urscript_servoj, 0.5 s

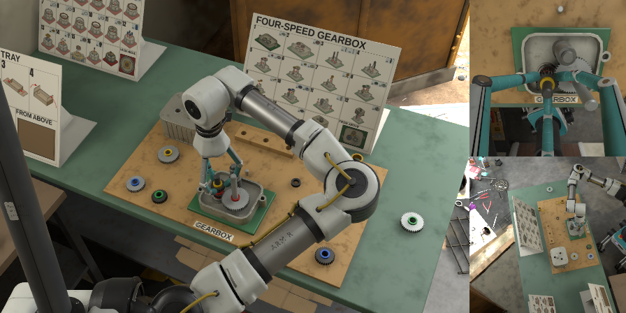R joints 136 60 -104 108 -74 96 13, 521 -238 92, -1 0 -100, -82 -57 1, 27, tips 0 -20 198, 16 10 199, -18 10 199. Torso joints 140. Base. Camera -278 -378 1157, 64 7 -77, 3 -100 -7
servoj([2.3675, 1.0414, -1.8104, 1.8934, -1.2836, 1.6792, 0.2251])
rq_move(215)
set_thumb([0.000, -0.020, 0.198])
set_index([0.016, 0.010, 0.199])
set_middle([-0.018, 0.010, 0.199])
set_torso([0.140])
set_base([0.000, 0.000, 0.0000])

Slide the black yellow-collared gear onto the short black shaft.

servoj([2.3423, 1.0505, -1.8154, 1.9107, -1.3057, 1.6542, 0.2295])
rq_move(237)
set_thumb([0.000, -0.002, 0.193])
set_index([-0.007, -0.004, 0.189])
set_middle([0.007, -0.005, 0.188])
set_base([0.000, 0.000, 0.0002])
